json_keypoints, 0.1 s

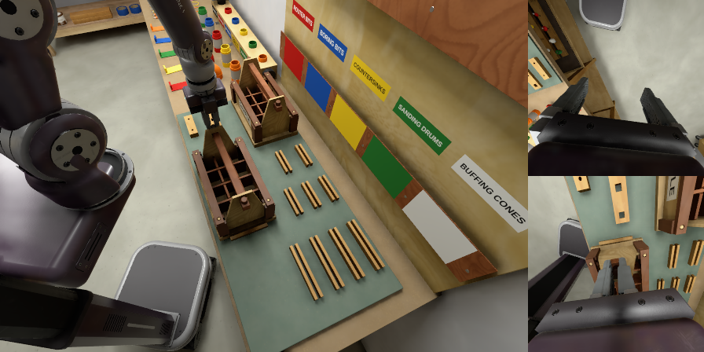R 344 -304 185, 0 0 -100, 51 -86 0, 13. L 376 173 301, 0 0 -100, 0 100 0, 94. Base. Camera -134 -513 679, 55 7 -83, 13 -99 0
{"right": {"points": [343.8, -304.3, 305.4, 335.5, -290.1, 185.4, 352.3, -318.6, 185.4]}, "left": {"points": [375.9, 173.3, 420.6, 375.8, 230.4, 300.6, 375.8, 116.4, 300.6]}, "base": [0.0, 0.0, 0.000]}

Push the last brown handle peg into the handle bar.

{"right": {"points": [343.8, -304.4, 305.3, 331.2, -282.8, 185.3, 356.7, -326.0, 185.3]}, "left": {"points": [375.7, 173.3, 420.5, 375.7, 230.4, 300.5, 375.6, 116.4, 300.4]}, "base": [0.1, 0.0, 0.000]}
